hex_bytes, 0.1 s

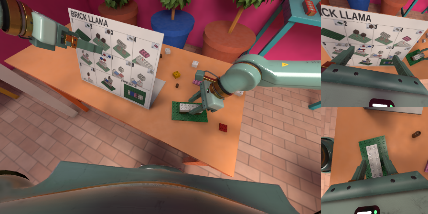R 134 396 218, -43 90 3, 7 0 100, 48. L -236 201 338, 41 71 57, 81 0 -58, 110. Base. Camera 452, 0 88 47, 100 0 0

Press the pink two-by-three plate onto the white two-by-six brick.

80C8B07647C380187A7C8800800800800800800000800800800
